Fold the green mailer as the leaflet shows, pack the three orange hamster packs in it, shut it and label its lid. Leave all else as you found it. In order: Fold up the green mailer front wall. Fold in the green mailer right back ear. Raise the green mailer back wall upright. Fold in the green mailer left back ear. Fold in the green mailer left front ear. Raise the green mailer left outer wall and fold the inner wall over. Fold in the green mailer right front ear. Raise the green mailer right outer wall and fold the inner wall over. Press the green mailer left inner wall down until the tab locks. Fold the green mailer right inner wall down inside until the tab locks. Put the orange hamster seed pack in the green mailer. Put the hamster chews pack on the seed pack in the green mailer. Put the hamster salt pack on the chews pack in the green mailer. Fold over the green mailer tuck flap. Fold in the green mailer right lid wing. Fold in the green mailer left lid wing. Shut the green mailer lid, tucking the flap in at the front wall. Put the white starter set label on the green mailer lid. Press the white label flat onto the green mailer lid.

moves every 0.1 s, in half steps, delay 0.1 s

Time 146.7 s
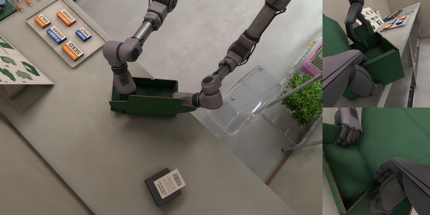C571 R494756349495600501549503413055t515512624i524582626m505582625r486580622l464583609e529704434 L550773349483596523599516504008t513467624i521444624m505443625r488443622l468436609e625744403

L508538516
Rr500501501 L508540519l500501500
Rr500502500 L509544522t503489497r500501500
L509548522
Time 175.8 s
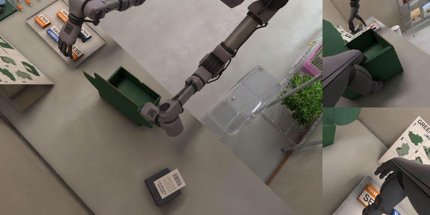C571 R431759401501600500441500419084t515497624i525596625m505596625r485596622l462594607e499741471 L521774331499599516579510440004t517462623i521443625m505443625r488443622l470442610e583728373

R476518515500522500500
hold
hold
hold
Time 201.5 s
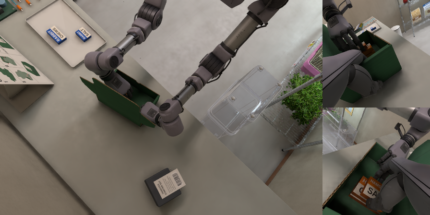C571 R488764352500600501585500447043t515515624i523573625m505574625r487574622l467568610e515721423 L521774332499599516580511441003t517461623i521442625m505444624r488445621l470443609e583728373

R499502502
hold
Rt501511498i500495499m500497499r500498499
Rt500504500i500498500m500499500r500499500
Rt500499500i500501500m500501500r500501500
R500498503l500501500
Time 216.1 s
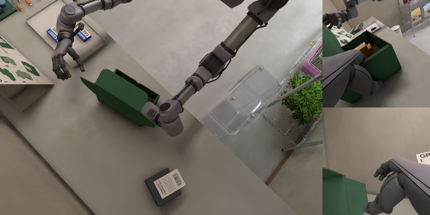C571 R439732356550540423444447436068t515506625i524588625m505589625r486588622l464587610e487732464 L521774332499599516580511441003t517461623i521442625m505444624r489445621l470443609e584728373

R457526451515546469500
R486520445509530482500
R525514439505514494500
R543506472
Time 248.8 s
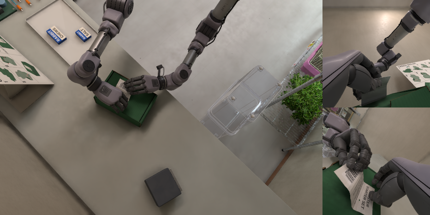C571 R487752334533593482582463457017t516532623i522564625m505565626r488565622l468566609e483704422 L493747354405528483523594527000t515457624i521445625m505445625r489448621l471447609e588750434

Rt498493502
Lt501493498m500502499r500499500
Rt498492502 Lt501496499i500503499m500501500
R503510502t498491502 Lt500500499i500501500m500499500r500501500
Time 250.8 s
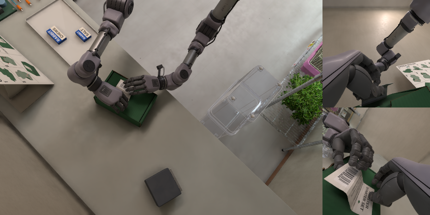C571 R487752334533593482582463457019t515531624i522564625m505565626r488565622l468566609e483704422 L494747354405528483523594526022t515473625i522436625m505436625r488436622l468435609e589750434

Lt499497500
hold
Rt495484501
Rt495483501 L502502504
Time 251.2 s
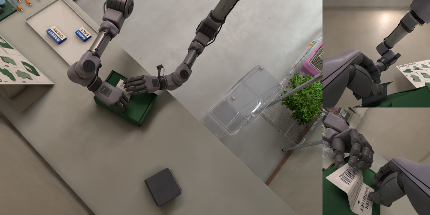C571 R487752334533593482582463457019t515530625i522564625m505565626r488565622l468566609e483704422 L494747354405528483523594526019t515470625i522436625m505436625r488436622l468435609e589750434

L504502505
L504502508
L504502508t500499499
L505502506
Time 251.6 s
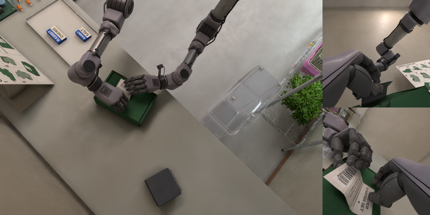C571 R488752334533593482582463457020t515529624i522564625m505565626r488565622l468566609e483704422 L494747355405528483523594526019t515470625i522436625m505436625r488436622l468435609e589750434

Rt495483502 L504502505
L504502505t501500500
L502502507t500501500
L504502508
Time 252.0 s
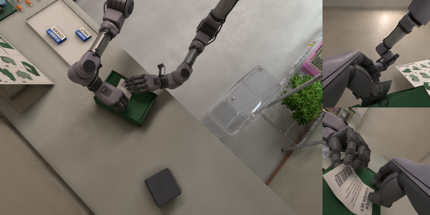C571 R488752334533593482582463457020t515529624i522564625m505565626r488565622l468566609e483704422 L495748355405528483523594526018t515469624i522436625m505436625r488436622l468435609e589750436

Rt495483501 L504504508
L506504509
L506504512
L506504515
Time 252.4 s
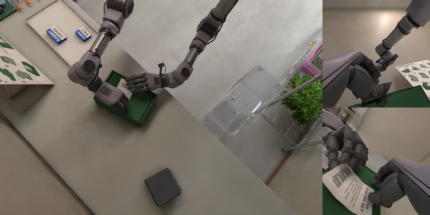C571 R488752334533593482582463457020t515529624i522564625m505565626r488565622l468566609e483704422 L496748357405528483523594526019t515470624i522436625m505436625r488436622l468435609e590751437

L505504514
L504502508
hold
Rt496484502
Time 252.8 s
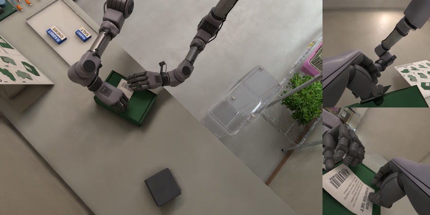C571 R488752334533593482582463457020t515529624i522564625m505565626r488565622l468566609e483704422 L497749359405528483523594526019t515470624i522436625m505436625r488436622l468435609e591751439

hold
L509500504t500504500i500496500m500496500r500496500l499496501
L530498513t500507500i501493500m500493500r499492500l498493501
R501518506 L555492516t500510500i501490500m500490500r499490500l498490500
R502520507 L580486510t500511500i501490500m500490500r499489500l498490500
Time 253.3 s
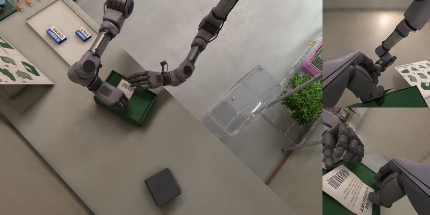C571 R488752334533593482582463457020t515529624i522564625m505565626r488565622l468566609e483704422 L499748360405528483523594526026t515474624i522433625m505432625r487432622l467431610e594751441

Rt495484502 L594480500t500508500i501492500m500492500l498492500
L596476492l499496500
R502518507 L595470483
R501512506 L590468472r500499500
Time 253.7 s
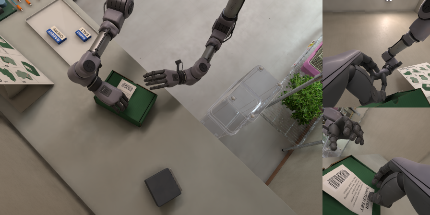C571 R488752334533593482582463457020t515530624i522564625m505565626r488565622l468566609e483704422 L518744360406528483523594526047t515484624i523422625m505422625r486422622l465421610e614752440

R499504504 L578468466
R498496506 L562474464
R500490513 L541480471
R512490531t499491500 L518490486
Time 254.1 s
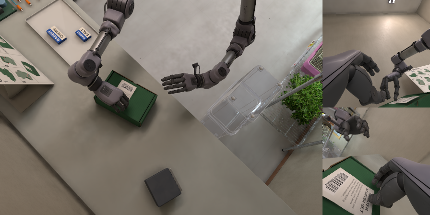C571 R488751334533593482582463457026t512523625i522564625m505565626r488565622l468566609e484705422 L536738353406528483523594526049t515485624i523421625m505421625r486421622l465421610e637745429

R521492543t501499500
R520502540t503511499
R514512528t504513499
R508520516
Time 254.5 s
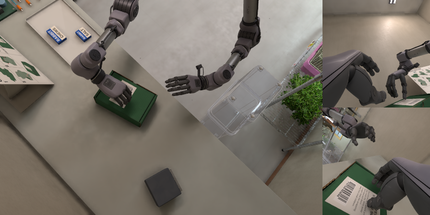C571 R491750341533593482582463457031t512518626i522564625m505565626r488565622l468566609e489718429 L538736352405528483523594527049t515485624i523421625m505421625r486421622l465421610e640743426

R506524509t501505499
R505522504
R508520503
R509518502t500497501
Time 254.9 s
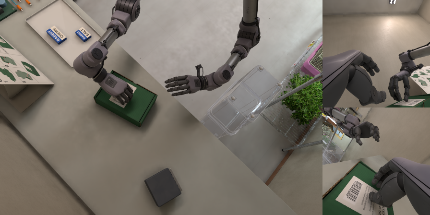C571 R492753344532593482582463457018t515532623i522564625m505565626r488565622l468566609e490721431 L537736351405528483523594526049t515485624i523421625m505421625r486421622l465421610e640743426

R509514502t500495502
R506508502t500493502
R503500502t500492502
R502492504t500491502
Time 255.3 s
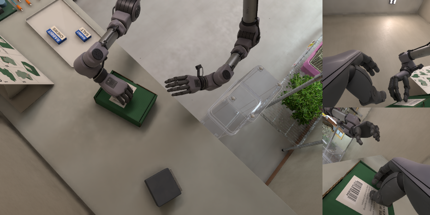C571 R492753343532593482582463457016t515534623i522564625m505565626r488565622l468566609e491721431 L538736351405528483523594526049t515485624i523421625m505421625r486421622l465421610e640743426

R506486512t500491502
R513486527
R520494537t500501500
R521504535t500504499
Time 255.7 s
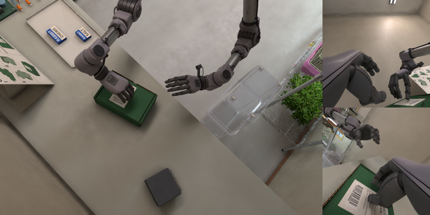C571 R494750346533593482582463457025t515524625i522564625m505565626r488565622l468566609e493724433 L538736351405528483523594526049t515485624i523421625m505421625r486421622l465421610e640743426

R515512526
R508516513
R504518505t500501500
R503518502
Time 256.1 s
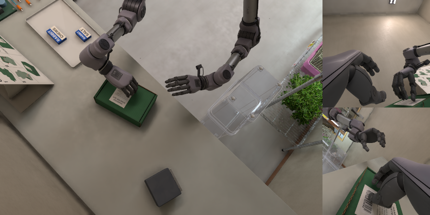C571 R497752352533593482582463457021t515528624i522564625m505565626r488565622l468566609e497729438 L538736352405528483523594526049t515485624i523421625m505421625r486421622l465421610e640743426

R506520502
hold
R509514502t499495502
R504508501t499493502
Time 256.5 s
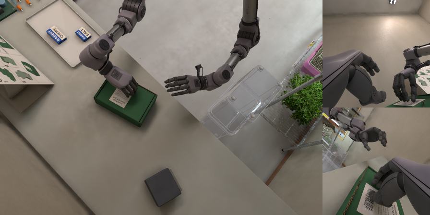C571 R497753352532593482582463457016t515533623i522564625m505565626r488565622l468566609e497730438 L537736351405528483523594526049t515485624i523421625m505421625r486421622l465421610e640743426

R502498501t499492502
R502486501t499491502
R495470504t500492502
R481448508t500498500
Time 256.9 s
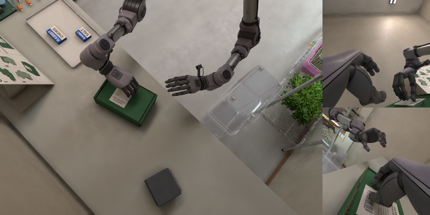C571 R497752353533593483582463457022t514528625i522564625m505565626r488565622l468566609e497729438 L538736351405528483523594527049t515485624i523421625m505421625r486421622l465421610e640743426

R465436517t501502499
R451438526t500504499
R443446533
R437452538
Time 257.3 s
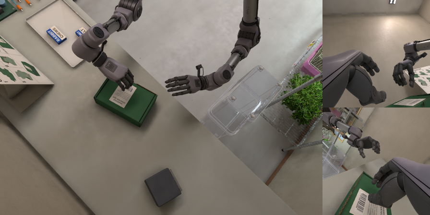C571 R490740356533593482582463457022t515527625i522564625m505565626r488565622l468566609e491728438 L538736351405528483523594526049t515485624i523421625m505421625r486421622l465421610e640743426

R435460541
R431470546
R433480543
R444488538
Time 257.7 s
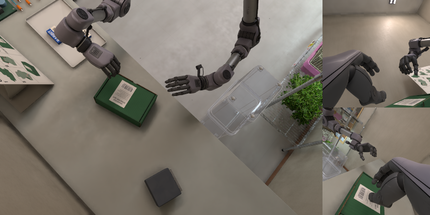C571 R476731365533593482582463457021t515529624i522564625m505565626r488565622l468566609e477728444 L538736351405528483523594526049t515485624i523421625m505421625r486421622l465421610e640743426

R461494526
R480500513
hold
hold
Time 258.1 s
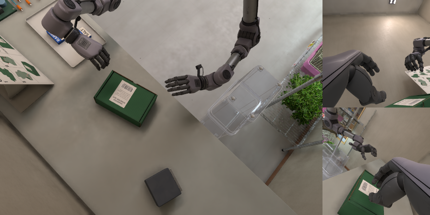C571 R467729371533593482582463457021t515529624i522564625m505565626r488565622l468566609e468727449 L538736352405528483523594527049t515485624i523421625m505421625r486421622l465421610e640743426

hold
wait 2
R501500498
L498500499
hold
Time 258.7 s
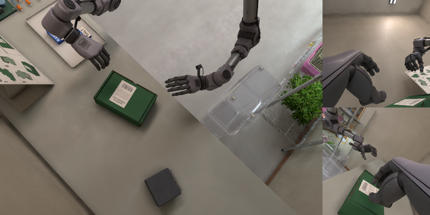C571 R467729371533593482582463457021t515529624i522564625m505565626r488565622l468566609e468727449 L538736351405528483523594526049t515485624i523421625m505421625r486421622l465421610e640743426

hold
hold
hold
hold
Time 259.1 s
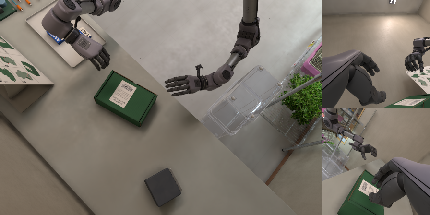C571 R467729371533593482582463457021t515529624i522564625m505565626r488565622l468566609e468727449 L538736351405528483523594527049t515485624i523421625m505421625r486421622l465421610e639743426

hold
hold
hold
hold
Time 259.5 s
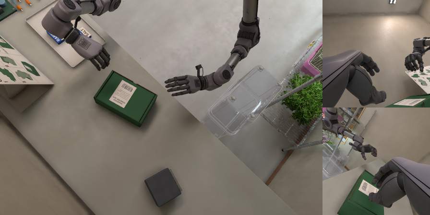C571 R467729371533593482582463457021t515529624i522564625m505565626r488565622l468566609e469727449 L538736351405528483523594526049t515485624i523421625m505421625r486421622l465421610e639743426

done
